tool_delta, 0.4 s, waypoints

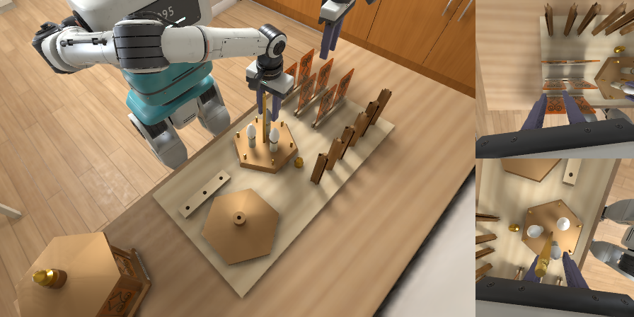R 44 653 559, 0 100 0, -78 0 62, 41. L 243 569 736, 0 100 0, -62 0 -79, 40. Base. Camera 781, -7 85 52, 100 8 0

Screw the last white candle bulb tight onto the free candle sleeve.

R501502500500500451500 L500500500 B500500500
